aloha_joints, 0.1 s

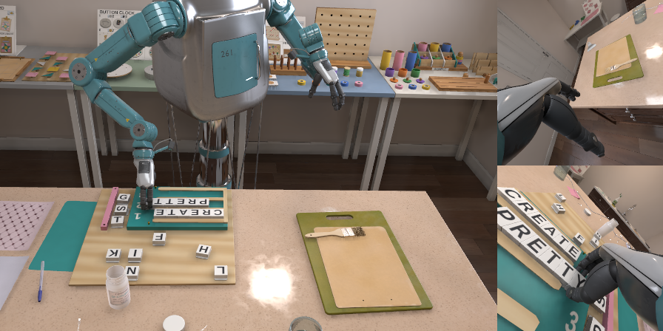R joints -48 35 5 120 -9 -51 71, 197 -424 43, 0 0 -100, 79 -62 0, 33, tips 16 22 124, 21 70 125, 4 71 125. L joints 24 31 -30 141 20 -111 46, 368 180 290, 0 0 -100, -100 0 0, 96, tips 15 12 123, 21 -106 124, 4 -106 125. Torso joints 551. Base. Camera 1261 -1027 960, -60 59 -54, 67 74 5
[0.426, 0.539, -0.532, 2.455, 0.343, -1.939, 0.806, 1.00, 0.015, 0.012, 0.123, 0.021, -0.106, 0.124, 0.004, -0.106, 0.125, -0.842, 0.614, 0.094, 2.092, -0.159, -0.891, 1.242, 0.35, 0.016, 0.022, 0.124, 0.021, 0.070, 0.125, 0.004, 0.071, 0.125, 0.551, 0.000, 0.000, 0.000]

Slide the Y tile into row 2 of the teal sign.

[0.426, 0.539, -0.532, 2.455, 0.343, -1.939, 0.806, 1.00, 0.015, 0.012, 0.123, 0.021, -0.106, 0.124, 0.004, -0.106, 0.125, -0.833, 0.610, 0.087, 2.094, -0.161, -0.900, 1.239, 0.37, 0.016, 0.021, 0.124, 0.021, 0.070, 0.125, 0.004, 0.073, 0.125, 0.551, 0.000, 0.000, 0.000]
